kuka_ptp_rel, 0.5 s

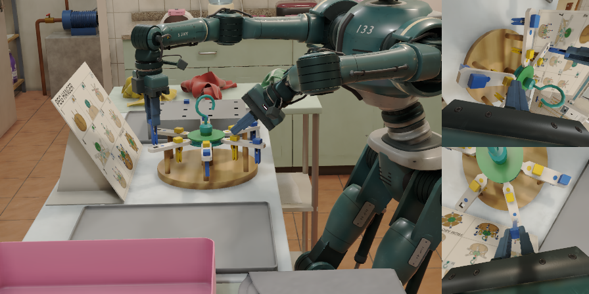R joints 94 11 -90 45 -87 95 22, 613 -121 173, -2 -1 -100, -21 98 0, 17. L joints 93 13 -108 123 -149 70 3, 405 -85 130, 63 -43 -65, 53 -37 76, 0. Torso joints 383. Base. Camera 1038 1613 697, -31 -89 -32, -94 34 -3

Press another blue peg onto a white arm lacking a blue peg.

R: PTP_REL {A1 -1.16, A2 -0.12, A3 -0.31, A4 -0.32, A5 -0.38, A6 -1.11, A7 -0.25}
R: GRIP(0.0)
L: PTP_REL {A1 -0.03, A2 0.01, A3 -0.02, A4 -0.21, A5 0.07, A6 -0.21, A7 -0.11}
L: GRIP(0.2)
